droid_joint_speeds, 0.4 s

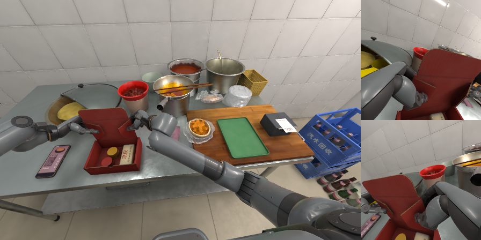R joints 29 14 -48 102 13 -48 87, 564 161 169, 2 81 -59, 100 -2 1, 12, tips 16 31 122, 25 60 123, 6 60 124, -13 42 57. L joints 17 82 -28 98 137 -32 1, 579 310 157, 2 -81 -58, -100 -2 -1, 3, tips 16 -30 123, 24 -49 123, 6 -49 124, -13 -42 57. Torso joints 670. Base. Head -8 46. Camera 130 -11 626, 69 -10 -72, -14 -99 0

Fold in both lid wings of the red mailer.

[-0.02, 0.21, 0.11, 0.28, 0.18, -0.15, -0.07, 0.62, 0.001, -0.022, 0.004, 0.001, 0.020, 0.004, 0.000, 0.020, 0.003, 0.000, -0.004, 0.017, 0.00, 0.00, 0.00, 0.00, 0.00, 0.00, 0.00, 1.00, 0.000, 0.000, 0.000, 0.000, 0.000, 0.000, 0.000, 0.000, 0.000, 0.000, 0.000, 0.000, 0.000, 0.000, 0.000, 0.000, 0.00, 0.00]
